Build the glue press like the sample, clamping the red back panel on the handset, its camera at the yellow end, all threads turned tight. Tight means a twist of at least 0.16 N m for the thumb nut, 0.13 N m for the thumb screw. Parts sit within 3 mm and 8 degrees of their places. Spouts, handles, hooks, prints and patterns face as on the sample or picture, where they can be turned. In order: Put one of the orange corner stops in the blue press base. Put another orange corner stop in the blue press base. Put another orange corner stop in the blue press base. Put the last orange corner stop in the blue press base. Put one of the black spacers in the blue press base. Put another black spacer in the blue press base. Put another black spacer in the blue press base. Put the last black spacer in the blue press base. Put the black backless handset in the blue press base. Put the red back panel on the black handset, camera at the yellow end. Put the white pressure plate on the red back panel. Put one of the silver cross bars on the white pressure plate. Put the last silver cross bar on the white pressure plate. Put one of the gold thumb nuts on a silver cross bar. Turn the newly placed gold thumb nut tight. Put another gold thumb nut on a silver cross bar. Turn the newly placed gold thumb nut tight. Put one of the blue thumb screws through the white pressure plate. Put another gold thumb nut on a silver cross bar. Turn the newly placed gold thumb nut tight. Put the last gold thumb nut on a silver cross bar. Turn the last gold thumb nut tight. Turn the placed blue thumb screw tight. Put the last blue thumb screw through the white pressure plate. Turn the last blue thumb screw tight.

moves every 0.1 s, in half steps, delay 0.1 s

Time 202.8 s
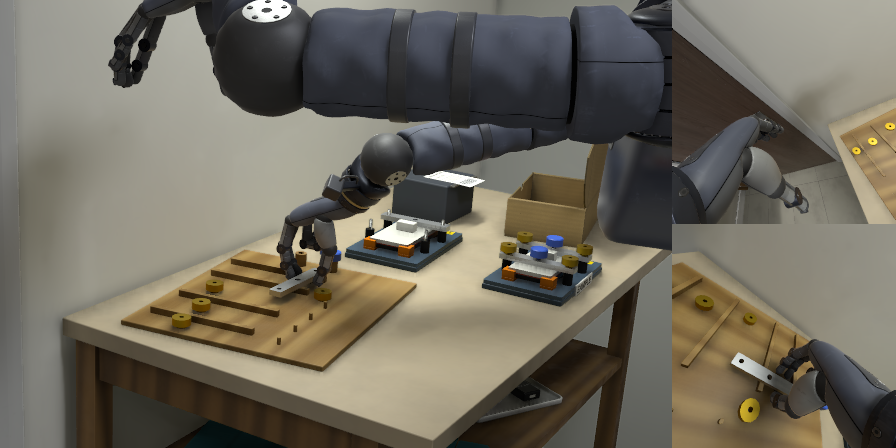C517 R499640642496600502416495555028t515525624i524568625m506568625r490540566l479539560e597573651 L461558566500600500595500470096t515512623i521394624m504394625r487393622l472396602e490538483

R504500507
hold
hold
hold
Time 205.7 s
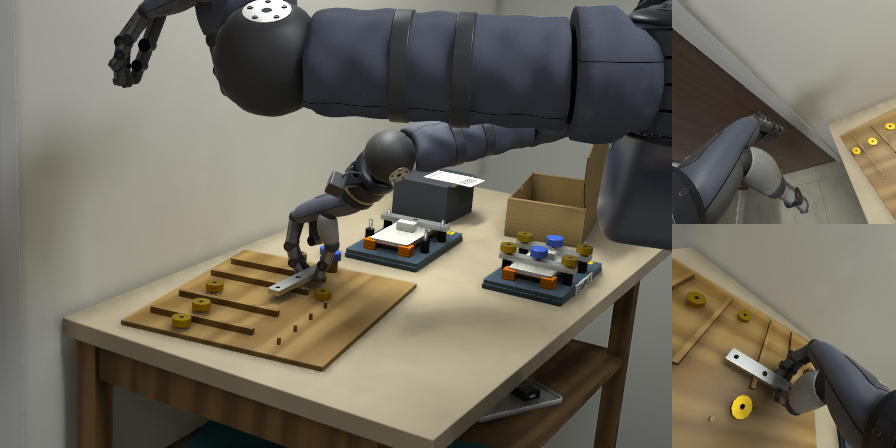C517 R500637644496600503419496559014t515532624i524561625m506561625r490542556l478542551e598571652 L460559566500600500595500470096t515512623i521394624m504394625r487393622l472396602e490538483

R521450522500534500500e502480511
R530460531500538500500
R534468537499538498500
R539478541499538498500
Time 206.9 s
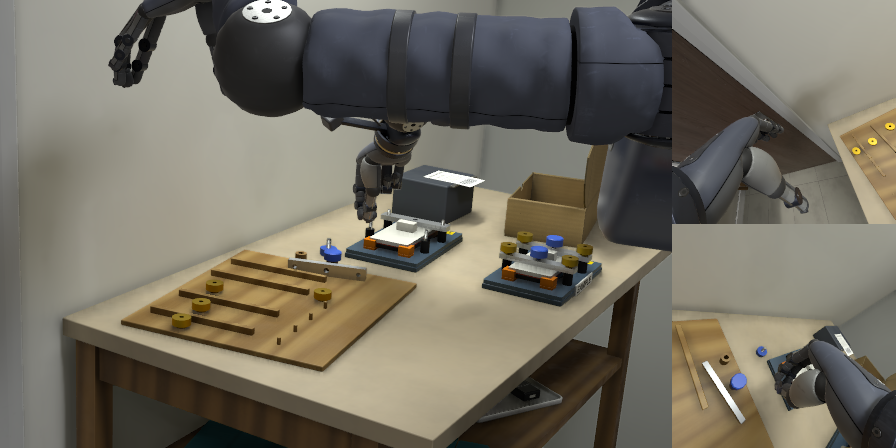C517 R521623666498600503482496598000t515541624i523554625m506553625r490540564l479539558e605564656 L461558567500600500595500470096t515512623i521394624m504394625r487393622l472396602e490538483

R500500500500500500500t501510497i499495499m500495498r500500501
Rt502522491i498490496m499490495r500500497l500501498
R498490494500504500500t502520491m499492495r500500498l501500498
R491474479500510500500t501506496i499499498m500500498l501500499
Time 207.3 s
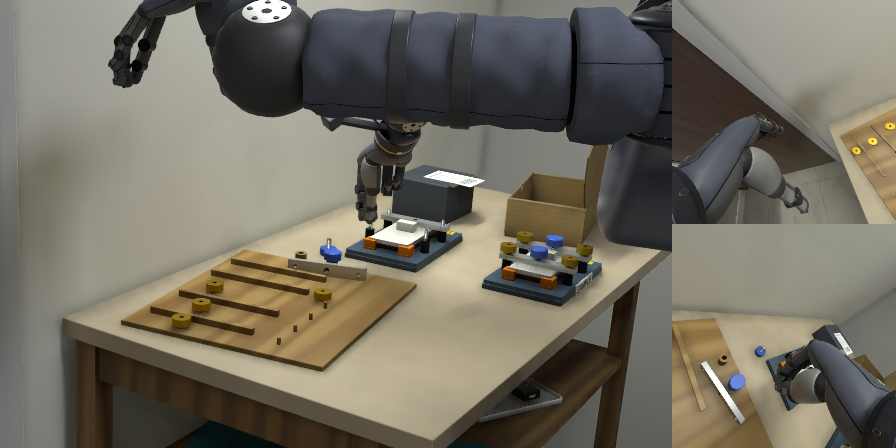C517 R521623666498600503482496598000t515545624i524551625m506550625r490541564l478539558e605564656 L461559566500600500595500470096t515512623i521394624m504394625r487393622l472396602e490538483

R480472463499518498500t500490500i501510501m501510500r500500502l500500501
R472494449496528498500t499483501i501514501m501514501l500500502
R472524449496534498500t500485501i501510500m500511501r500500502
R480552463497534499500t500491501i499505500
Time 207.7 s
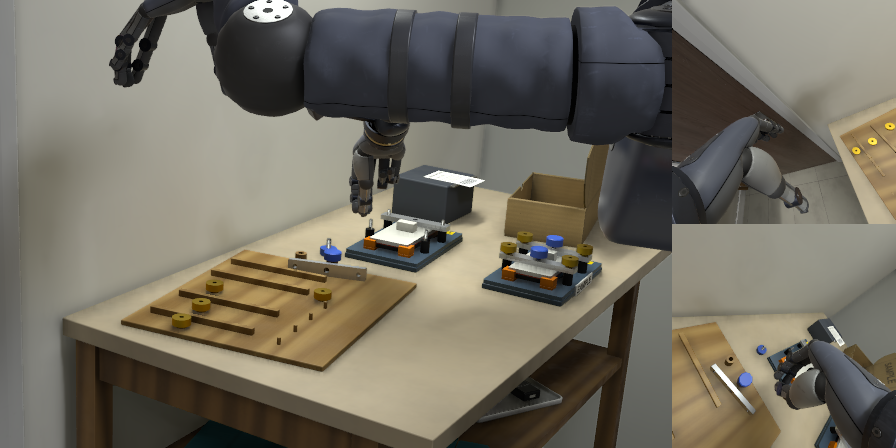C517 R517620658499600502499498600013t515534624i525562626m506561625r490540565l479539559e594572651 L461558566500600500595500470096t515512623i521394624m504394625r487393622l472396602e490538483

R490560480497530499500i499501500
R497552492497522499500
R501536497500514500500
R501522497500510500500
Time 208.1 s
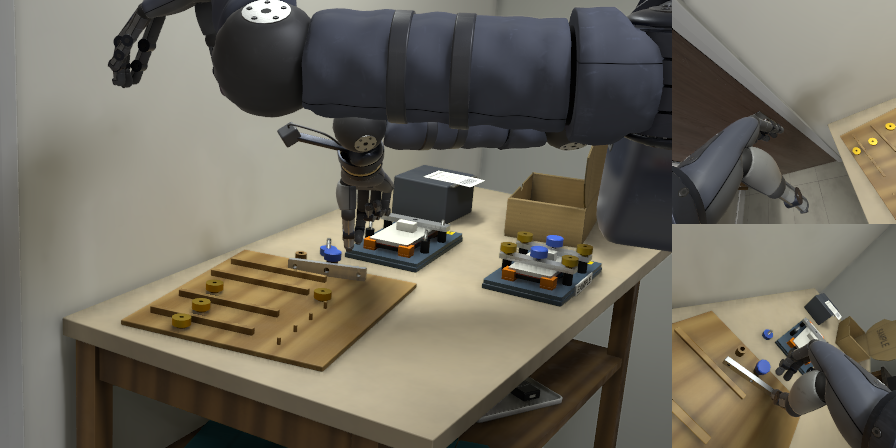C517 R515632654500600500519500598021t515529624i524565626m506564625r490540566l479539560e588579646 L461558566500600500595500470096t515512623i521394624m504394625r487393622l472396602e490538483

R499514498
hold
hold
hold
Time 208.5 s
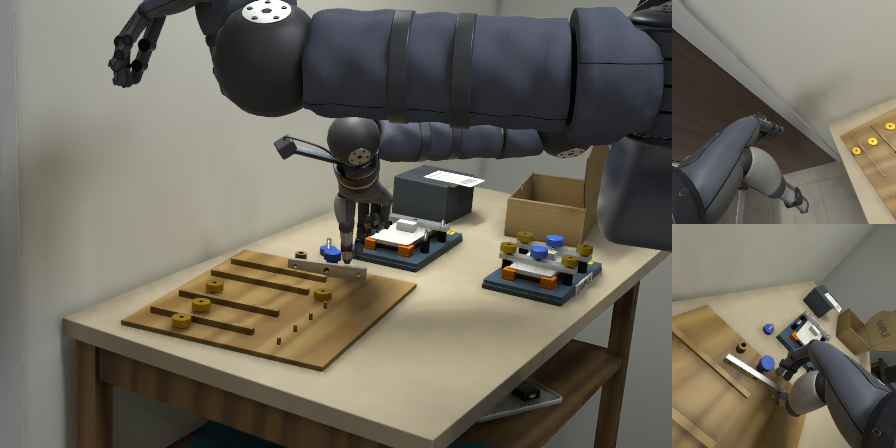C517 R514635654500600500522500598021t515529624i524564626m506564625r490540566l479539560e588580645 L461559566500600500595500470096t515512623i521394624m504394625r487393622l472396602e490538483

hold
hold
R500508500
R501518502
R503524501e499502498
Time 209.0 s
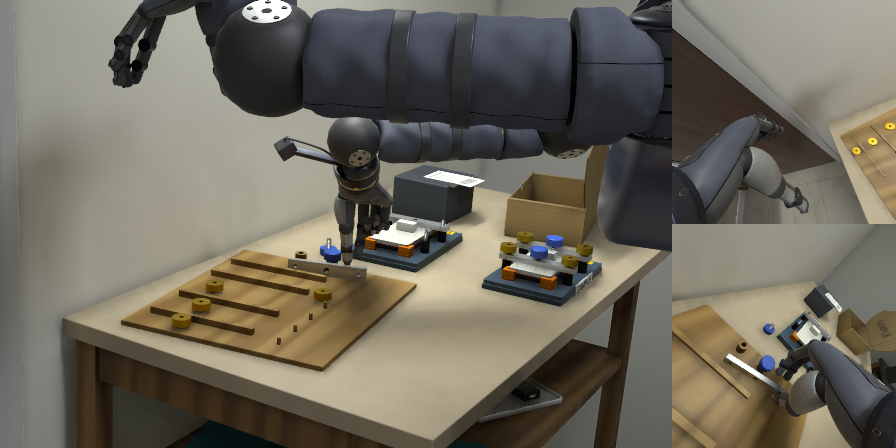C517 R515636654500600500522500598021t515529624i524564626m506564625r490540566l479539560e588581645 L461558566500600500595500470096t515512623i521394624m504394625r487393622l472396602e490538483

R502522499
R500516500
R500512500
hold
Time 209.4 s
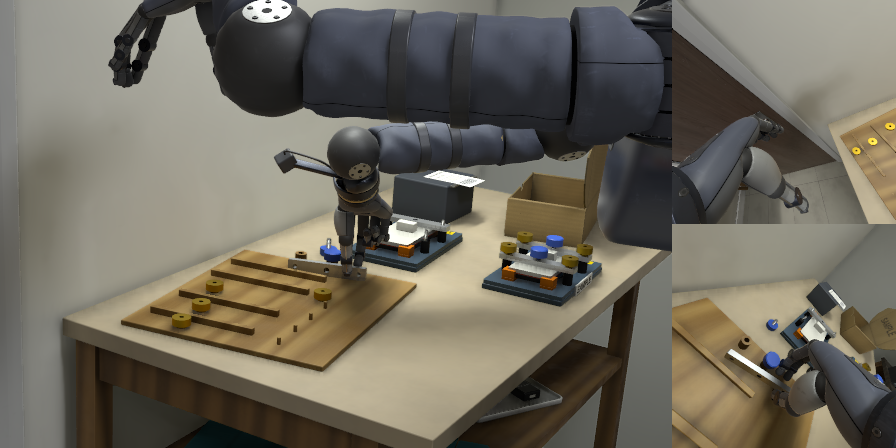C517 R515640654500600500522500598021t515529624i524564626m506564625r490540566l479539560e588581644 L461558566500600500595500470096t515512623i521394624m504394625r487393622l472396602e490538483

hold
hold
Rt500506500i500494500m500495500
hold
Ri500494500m500495500
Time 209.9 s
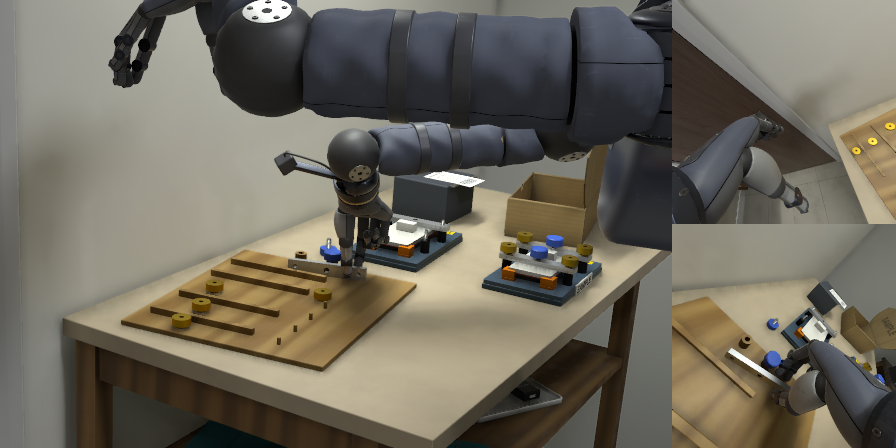C517 R515640654500600500522500598013t515533625i524560626m506561625r490540566l479539560e588581644 L461558566500600500595500470096t515512623i521394624m504394625r487393622l472396602e490538483

Rt500505500i500494500m500495500
R500502500t500505500i500494500m500495500
Rt500505500i500493500m500495500
Rt500502499i500497499m500499500
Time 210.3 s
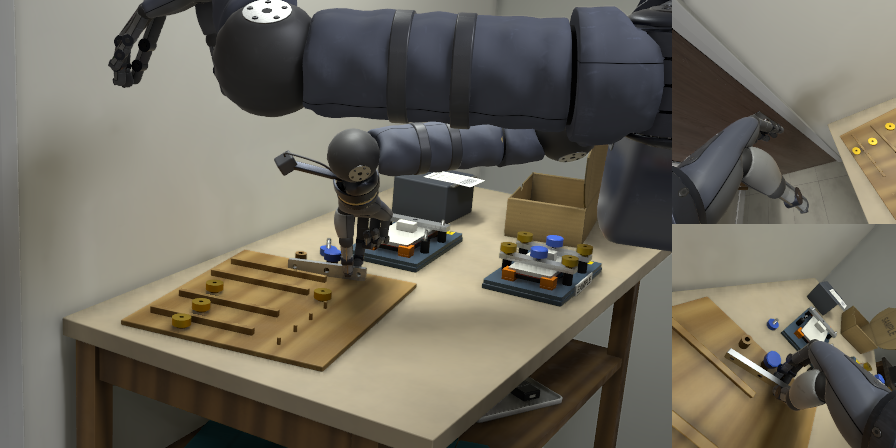C517 R515640654500600500522500598005t515536625i524555627m506556626r490540566l479539560e588581644 L461558566500600500595500470096t515512623i521394624m504394625r487393622l472396602e490538483

Rt501509497i498494497m500497498r500500499l500500499
Rt502517493i497491495m500494496r500500497l501500497
Rt503522491i497490494m500492495
Rr500500497l501501497
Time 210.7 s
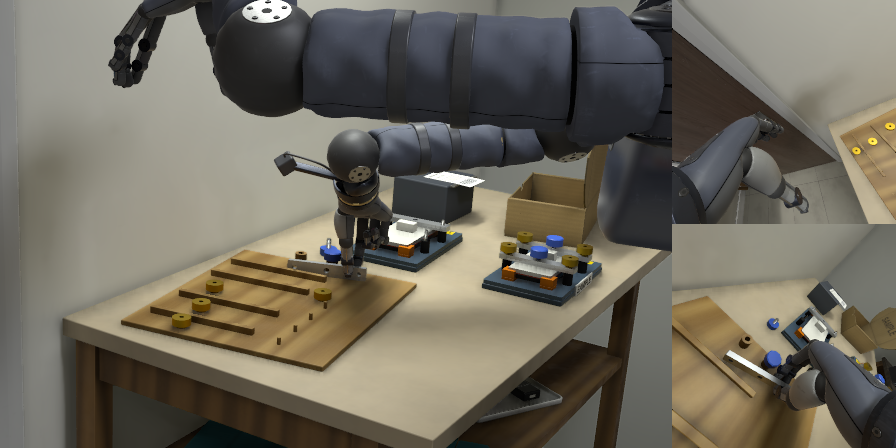C517 R515641654500600500522500598003t515537624i524555626m507556625r490540564l479539557e588581644 L461559566500600500595500470096t515512623i521394624m504394625r487393622l472396602e490538483

Ri498489496m499491496r500500497l501500497
Rt502519493l500500498
Rr500500497l500500498
hold
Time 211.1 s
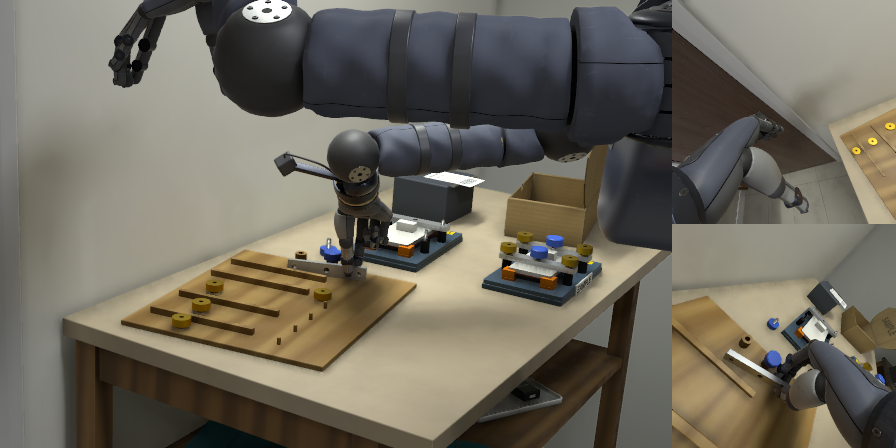C517 R515641654500600500522500598003t515538624i525555626m507556625r490540560l479539554e588581644 L461558566500600500595500470096t515512623i521394624m504394625r487393622l472396602e490538483

R503498498r500501497l500501498
R508496497
R517496496
R529496493504502499500r500501498l500501498
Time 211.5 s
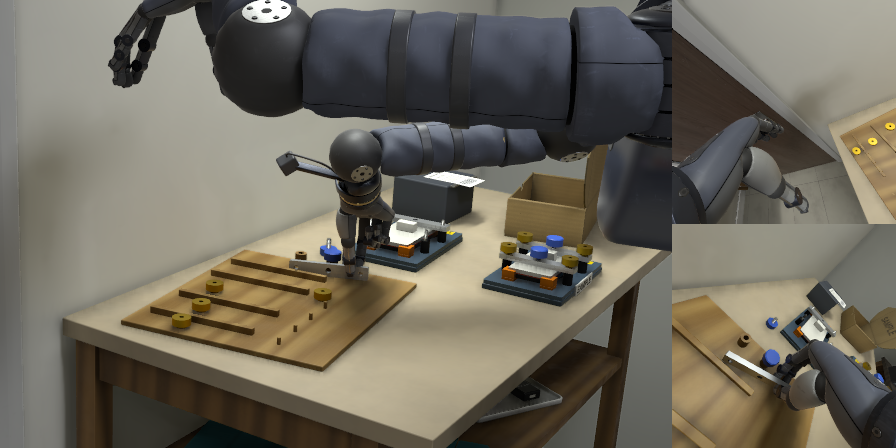C517 R516640653500600500522500598003t515537624i524554626m506556625r490541558l479540553e589581645 L460559566500600500595500470096t515512623i521394624m504394625r487393622l472396602e490538483

R537498488511500498500
R544500483518500498500
R546500482524498496500r499501499l500501500
R545500480527494494500
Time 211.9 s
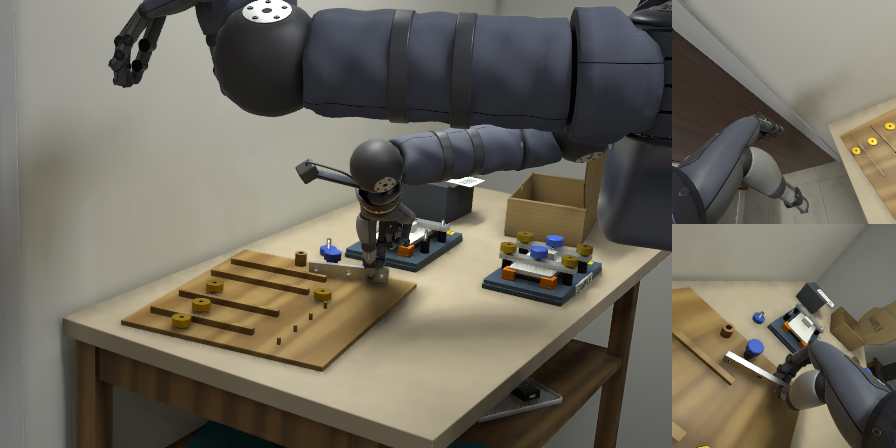C517 R526640651502599512521487597003t515537624i524554626m506556625r490542556l478541551e594582646 L461558566500600500595500470096t515512623i521394624m504394625r487393622l472396602e490538483

R538500482528488496500
R532502484527482497500
R525502486525476498500t503520493r500501500e512494507
R517502489523472499500
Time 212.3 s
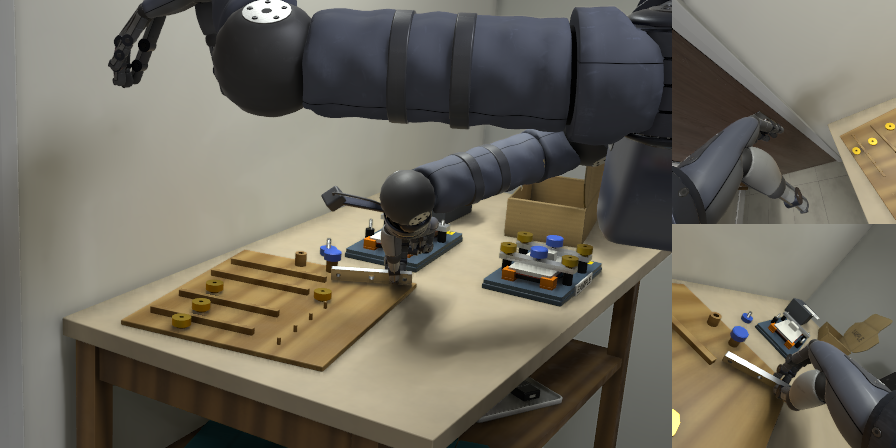C517 R533640648501595532508468594003t515537624i524554626m506556625r490543556l478542551e598582646 L461559566500600500595500470096t515512623i521394624m504394625r487393622l472396602e490538483

R509502492523472499500
R506504491523472502500
R506504494521472503500
R506504494521474503500
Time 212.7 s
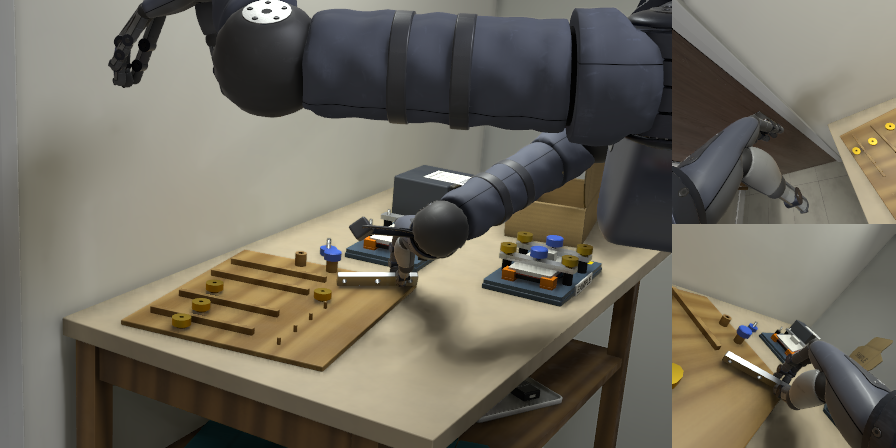C517 R534640647492588547489452587003t515537624i524554626m507556625r490543556l478542551e601581647 L461558566500600500595500470096t515512623i521394624m504394625r487393622l472396602e490538483

R504504495517482503500
hold
Rt504520492
hold
